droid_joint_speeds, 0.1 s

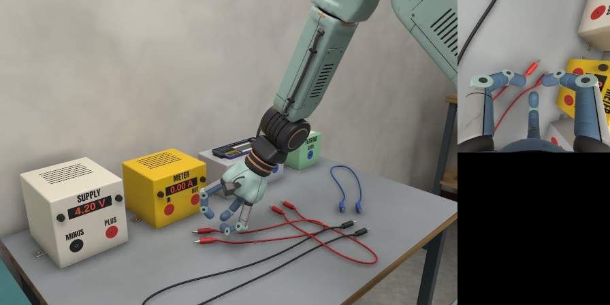R joints -3 32 118 -85 -20 103, 503 121 49, 37 38 -85, 92 -24 30, 28, tips 0 -22 133, 19 11 133, -19 11 133. Torso joints 276. Base. Camera -104 636 514, 69 -62 -36, -67 -74 0

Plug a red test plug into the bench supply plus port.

[-0.01, 0.03, 0.04, 0.19, 0.00, -0.19, 0.80, 0.000, 0.000, 0.000, 0.000, 0.000, 0.000, 0.000, 0.000, 0.000, 0.000, 0.000, 0.000, 0.00]
